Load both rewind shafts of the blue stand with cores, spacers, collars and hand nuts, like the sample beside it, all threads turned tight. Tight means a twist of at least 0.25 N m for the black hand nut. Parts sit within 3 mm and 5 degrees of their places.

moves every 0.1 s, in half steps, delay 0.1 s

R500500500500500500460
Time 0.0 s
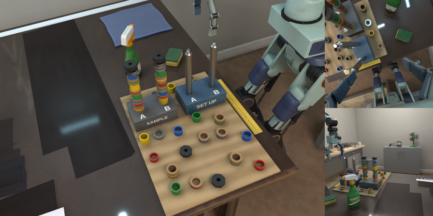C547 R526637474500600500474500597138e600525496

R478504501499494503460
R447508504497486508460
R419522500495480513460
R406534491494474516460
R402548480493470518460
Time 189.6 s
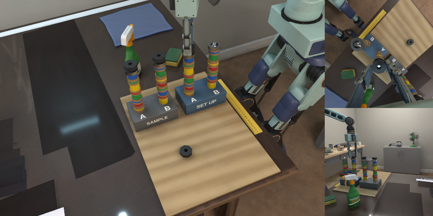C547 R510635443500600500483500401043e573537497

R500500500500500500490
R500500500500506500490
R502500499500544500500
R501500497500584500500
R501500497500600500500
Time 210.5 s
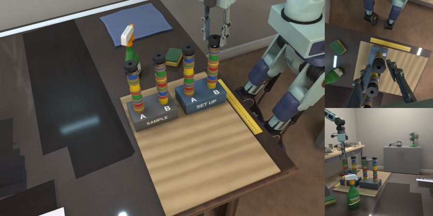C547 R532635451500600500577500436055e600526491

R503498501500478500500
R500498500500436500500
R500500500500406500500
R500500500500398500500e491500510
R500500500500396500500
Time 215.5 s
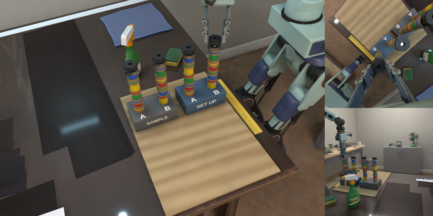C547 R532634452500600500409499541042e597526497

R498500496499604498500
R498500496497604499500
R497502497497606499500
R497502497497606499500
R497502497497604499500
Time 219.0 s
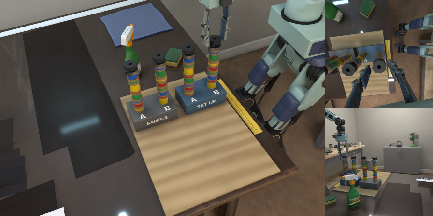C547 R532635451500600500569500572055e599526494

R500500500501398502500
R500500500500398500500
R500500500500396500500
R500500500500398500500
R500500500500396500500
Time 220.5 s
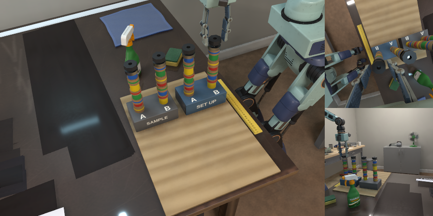C547 R532635451500600500418500443055e595527499

R500500500498398501500
R500500500498396501500
R500500500501398502500
R500500500501398502500
R500500500500420500500
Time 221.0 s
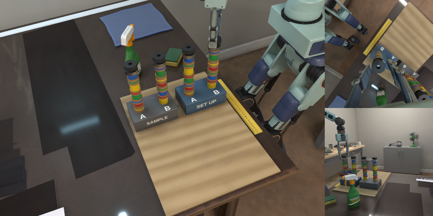C547 R532635451500600500492500400055e594527501

R500500500500462500500
R500500500
hold
R500500500500502500460
R500500500500502500460
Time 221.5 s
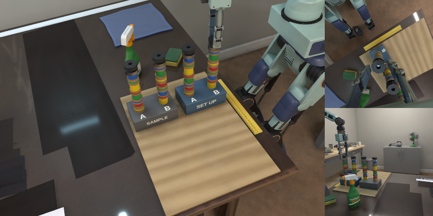C547 R532635451500600500509500400053e593527502

R500500500500500500460
R500500500500500500460
R499500498500500500490
R499500498500500500490
R499500498500524500490
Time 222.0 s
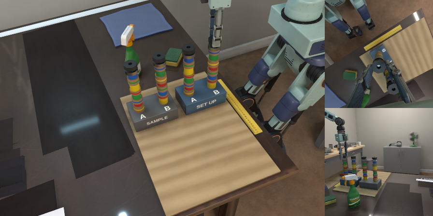C547 R532635452500600500506500400042e593527502

R499500498500564500500
R501500497500592500500
R501500497499604498500
R501500497499606498500
R501500497500604500500
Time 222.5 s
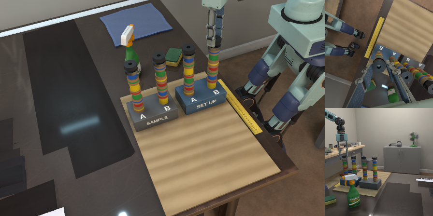C547 R532635452500600500427500432042e595527499

R500500496500604500500
R498500496499604498500
R498500496499604498500
R498500496499604498500
R498500496499606498500
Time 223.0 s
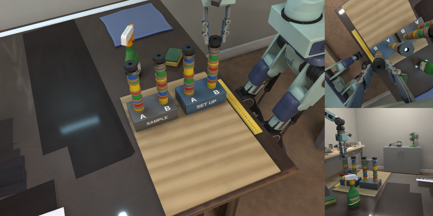C547 R532635452500600500401500512042e597526497

R498500496499606498500
R498500496499604498500
R498500496497604499500
R497500497497606499500
R497500497497606499500
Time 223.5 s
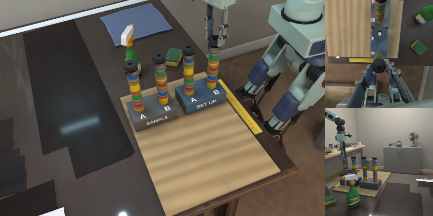C547 R533635452500600501456499590042e598526495

R497500497498606501500
R497500497498604501500
R497500497498606501500
R497500499498604501500
R497500499498604501500
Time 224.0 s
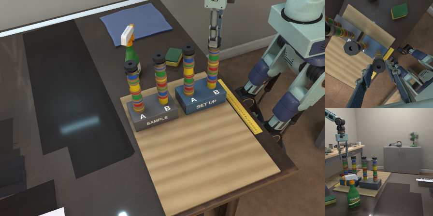C547 R533635451500600500550500586042e599526493

R497502499500604500500
R497502499500604500500
R497502499498602501500
R497502499500606500500
R497502499500604500500e499500503
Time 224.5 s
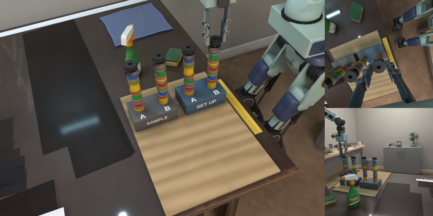C547 R532635451500600500600500496042e599526492

R498502501500602500500
R498502501500604500500
R500502500500582500500
R500500500500538500500
hold
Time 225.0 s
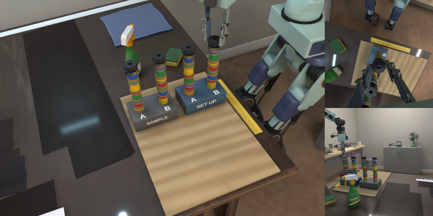C547 R532635451500600500577500436042e600526492

hold
R500500500500500500513
hold
hold
hold
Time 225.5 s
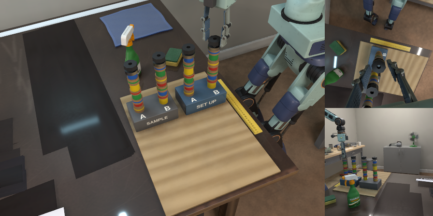C547 R532635451500600500576500435055e600526492

R500500500500492500500
R500500500500456500500
R500500500500418500500
R500500500500402500500
R500500500500400500500
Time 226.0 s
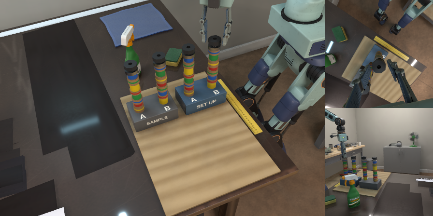C547 R532635451500600500598500482055e599526492

R500500500500396500500
R500500500500396500500
R500500500500398500500
R500500500498396501500
R500500500498398501500
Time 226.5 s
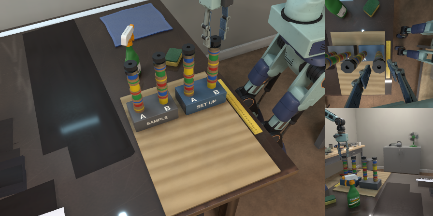C547 R532635451500600500570500572055e599526494

R500500500500396500500
R500500500501400502500
R500500500500398500500
R500500500500398500500
R499502498500396500500
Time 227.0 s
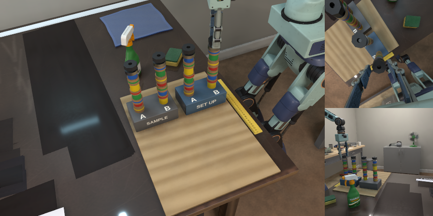C547 R532635451500600500479500598055e598526495

R500500500501396502500
R499500503501396502500
R500500500500398500500
R500500500500398500500
R500500500500396500500e492502512
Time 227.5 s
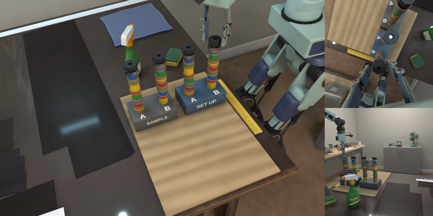C547 R532635451500600500407500537055e597526496

R500500500500396500500
R500500500500398500500
R500500500500398500500
R500500500500398500500
R500500500498400501500
